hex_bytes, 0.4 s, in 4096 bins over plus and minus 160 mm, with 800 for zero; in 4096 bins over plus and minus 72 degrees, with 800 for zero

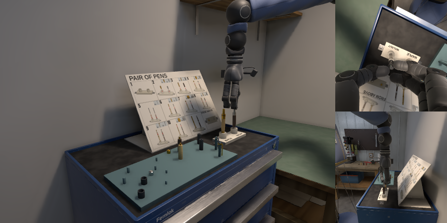R 260 192 845, 0 100 1, -48 1 -88, 3, tips 0 -15 159, 15 14 160, -15 8 159. Base. Camera 312, -1 23 97, 100 2 0

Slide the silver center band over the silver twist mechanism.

7C881C6ED800800800FF3800800800800800800800800800800800800
